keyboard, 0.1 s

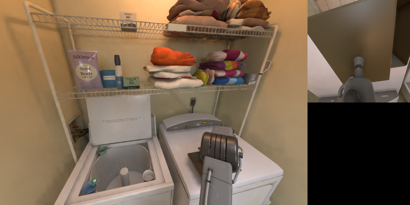R 422 576 514, -1 100 5, -98 0 -21, 0. Base. Camera 730, 0 35 94, 100 0 0

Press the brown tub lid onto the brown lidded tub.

-
